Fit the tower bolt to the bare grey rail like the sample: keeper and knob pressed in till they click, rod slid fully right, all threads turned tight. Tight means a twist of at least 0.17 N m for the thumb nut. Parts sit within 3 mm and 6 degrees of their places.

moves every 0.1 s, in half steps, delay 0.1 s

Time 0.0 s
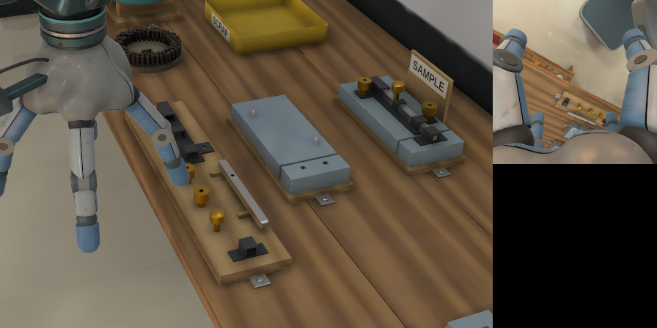C535 R463625420500600500485500599160t500407658i593500658m500593658r407500658e396568406

hold
B505500500
B518500500
B531500500
B536500500
B529500500
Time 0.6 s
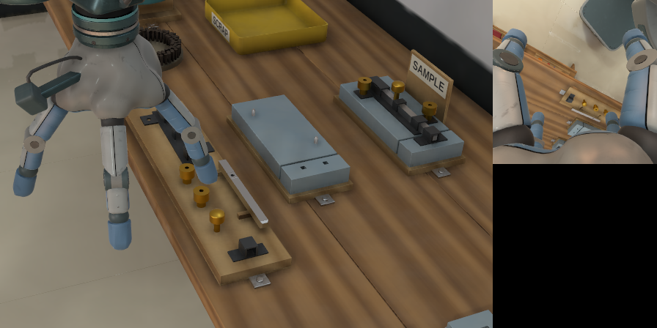C535 R475625421500600500485500599160t500407658i593500658m500593658r407500658e407568408

B514500500
hold
hold
hold
hold
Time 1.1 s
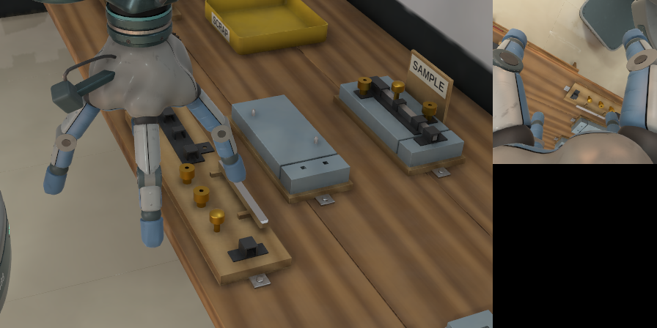C535 R478625422500600500485500599160t500407658i593500658m500593658r407500658e411568408

hold
R498504513506500495500t500504500i496500500m500496500r504500500
R499510529513500492500t500512500i488500500m500488500r512500500e484498484
R497514549513500492500
R498520567512500494500t500511499i489500499m500489499r511500499
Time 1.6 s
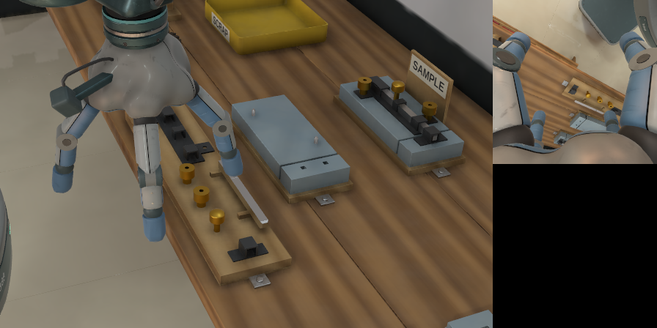C535 R478626428504600506485494599148t500417658i584500658m500584658r416500658e408568407

R499528589508498496500t500511499i490500499m500490499r510500499
R497530603505498496500t500512500i489500500m500489500r511500500
R496532611503496495500t500513500i488500500m500488500r512500500
R496534611502496497500t500513500i488500500m500488500r512500500
R496534611501494498500t500512500i488500500m500488500r512500500
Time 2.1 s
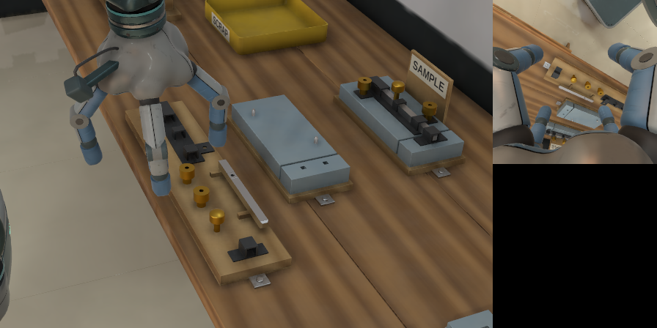C535 R477635455508599511482491598114t500435657i568500657m500568658r432500657e414570406

R496534611501494498500t500512500i488500500m500488500r512500500
R496534611500494500500t500512500i488500500m500488500r512500500
R497534610500494500500t500512500i488500500m500488500r512500500
R498534611498492499500t500512500i488500500m500488500r512500500
R496536611497492501500t500512500i488500500m500488500r512500500
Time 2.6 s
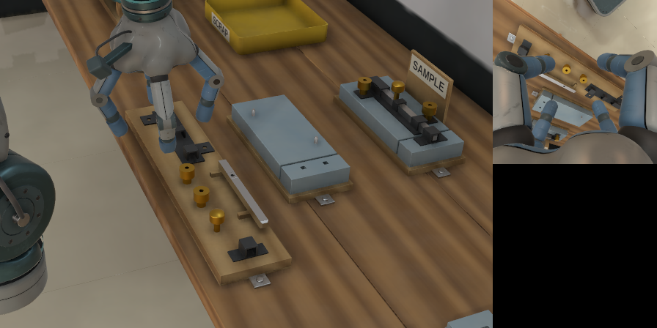C535 R477644484507599510477492597078t500454657i551500658m500551658r449500658e431568420

R497538613497492501500t500512500i488500500m500488500r512500500
R498540611497492501500t500512500i488500500m500488500r512500500
R498542608496490502500t500512500i488500500m500488500r512500500
R497544605496490502500t500505500i488500500m500488500r512500500
R498544594496492502500t500505500i493500500m500493500r507500500e534524594
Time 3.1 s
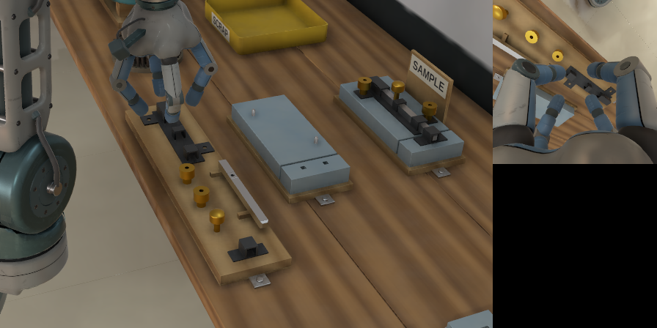C535 R476655514504600506469496595043t500471657i533500658m500533658r467500658e444569448

R500544580498492503500i494500500m500494500r506500500e529526584
R501542559498494503500t500503499i496500498m500496498r504500498
R501540544496496502500t500509497i486500495m500486495r514500495
R501532520496498502500t500503499i496500498m500496498r504500498
R502522504498500503500t500506498i490500497m500490497r510500497
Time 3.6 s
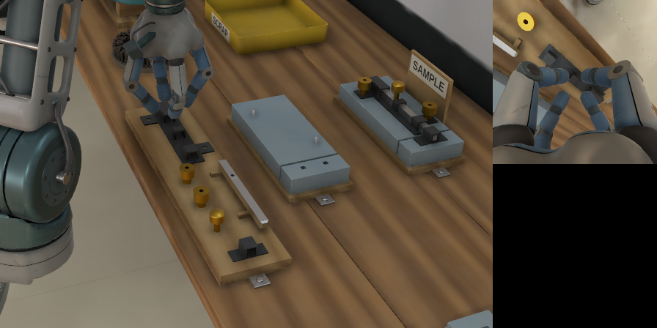C535 R476666528501600501465500594024t500478656i521500655m500521655r479500655e450574465

R500510500498500503500t500495502i505500503m500505503r495500503
hold
R500500500
hold
hold
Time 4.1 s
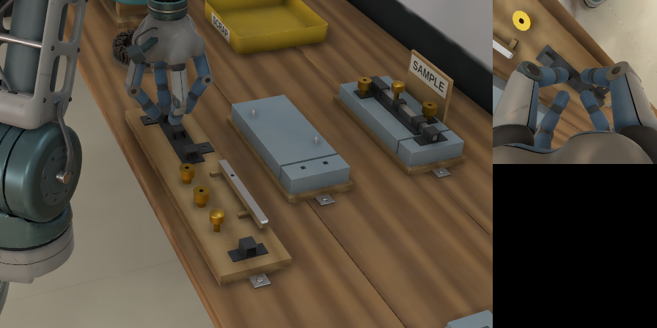C535 R476667528500600500465500594033t500474657i526500657m500526657r474500657e451575466

hold
R511522515500498500500
R521542526
R517550521
R505544506
R500536500
